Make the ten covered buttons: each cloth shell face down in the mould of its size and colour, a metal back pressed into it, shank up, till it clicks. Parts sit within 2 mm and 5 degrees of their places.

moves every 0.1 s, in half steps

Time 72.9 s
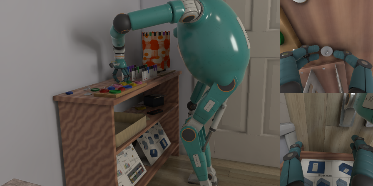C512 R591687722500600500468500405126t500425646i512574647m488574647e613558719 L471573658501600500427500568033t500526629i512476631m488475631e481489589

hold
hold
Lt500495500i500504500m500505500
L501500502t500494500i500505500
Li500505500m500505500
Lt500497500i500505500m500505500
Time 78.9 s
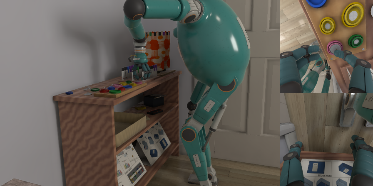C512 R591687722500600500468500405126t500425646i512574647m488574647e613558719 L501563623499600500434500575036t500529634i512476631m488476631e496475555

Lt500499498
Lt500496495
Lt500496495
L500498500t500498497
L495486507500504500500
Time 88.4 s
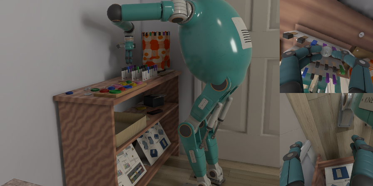C512 R617687730500600500441500419126t500425646i512574647m488574647e637557721 L483548695499600501508499600022t500521629i512481630m488482630e471473623

L485502393497476499500
L485504393499480498500
L487506392500482500500
L490506393500484500500
L491508395499488498500
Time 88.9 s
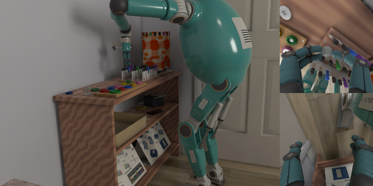C512 R617687729500600500441500419126t500425646i512574647m488574647e637557721 L479550665500600501489499599022t500521629i512481630m488482630e479466594

L490512393497490499500
L492514392498490501500
L493516391498492501500
L496518392500496500500
L498522400500498500500
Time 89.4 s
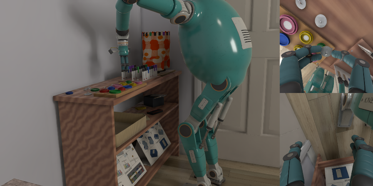C512 R617687729500600500441500419126t500425646i512574647m488574647e637557721 L477554635500600500481500598022t500521629i512481630m488482630e494455575

L500528412
L502530434
L502528461
L502522481
hold
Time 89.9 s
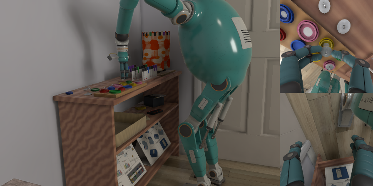C512 R617687729500600500441500419126t500425646i512574647m488574647e637557721 L478561620500600500481500598022t500521629i512481630m488482630e500451571

hold
hold
L498514501
L494528501
L494526501
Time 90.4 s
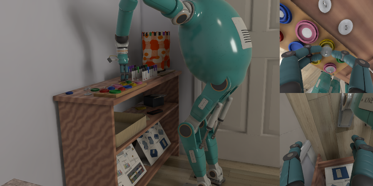C512 R617687729500600500441500419126t500425646i512574647m488574647e637557721 L477564620500600500480500598022t500521629i512481630m488482630e498453572

L498516501
L501508502500498500500
hold
hold
hold
Lt500497499i500502499m500502499
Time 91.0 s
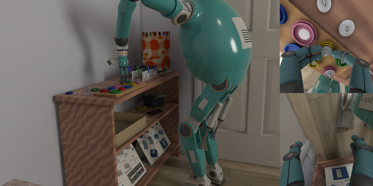C512 R617687729500600500441500419126t500425646i512574647m488574647e637557721 L477566620500600500480500598022t500521629i512481630m488482630e497455572

L500496500t500499500i500501500m500501500
L500490500t500502500i500498500m500498500
L501486497t500503500i500497500m500497500
L503486487t500505500i500495500m500495500
L506486477m500495500
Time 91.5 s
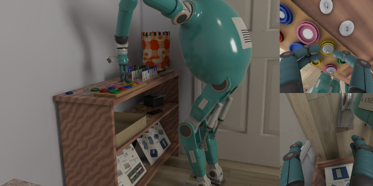C512 R617687729500600500441500419126t500425646i512574647m488574647e637557721 L477563618500600500480500598029t500524630i512478631m488479631e499452571

L508494471t500502500i500497500
L505504475
L503516487
L500524496
L501532497
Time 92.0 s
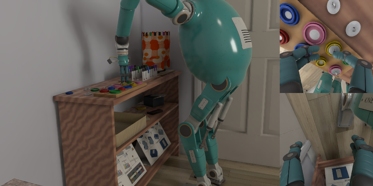C512 R617687730500600500441500419126t500425646i512574647m488574647e636557721 L478565615499600501480499598030t500523626i512476631m488476631e501451570

L504538494
L504536491t500504506
Lt500505509
L505512488t500507512
L504494487t500508513
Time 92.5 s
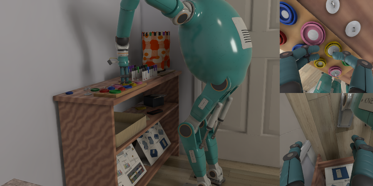C512 R617687729500600500441500419126t500425646i512574647m488574647e636557721 L478565615499600502480498598030t500523625i512476631m488476631e500451570

L504482491t500508512
L503478496t500506509e513494491
L501484502
L499492503t500498499
Lt500496495
